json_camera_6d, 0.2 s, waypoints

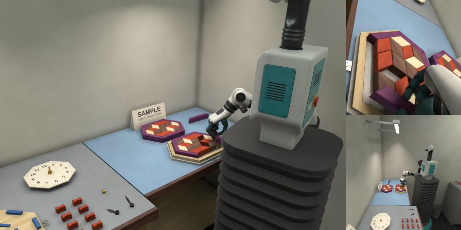R 208 101 1469, -2 92 40, -99 5 -16, 7, tips 17 31 106, 18 62 108, 7 45 63, -10 42 56, -22 42 51. Base. Camera 730, 2 -92 -39
{"arm": {"position": [0.208, 0.101, 1.469], "rotation": [0.170, 0.394, -0.903, -0.985, 0.050, -0.164], "gripper": 0.007, "thumb": [0.017, 0.031, 0.106], "index": [0.018, 0.062, 0.108], "middle": [0.007, 0.045, 0.063], "ring": [-0.010, 0.042, 0.056], "little": [-0.022, 0.042, 0.051]}, "base": [0.000, 0.000, 0.000]}

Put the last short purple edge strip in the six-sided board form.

{"arm": {"position": [0.209, 0.103, 1.469], "rotation": [0.188, 0.387, -0.903, -0.982, 0.062, -0.178], "gripper": 0.000, "thumb": [0.017, 0.036, 0.104], "index": [0.019, 0.055, 0.105], "middle": [0.007, 0.044, 0.063], "ring": [-0.011, 0.042, 0.056], "little": [-0.022, 0.042, 0.051]}, "base": [0.000, 0.000, 0.000]}
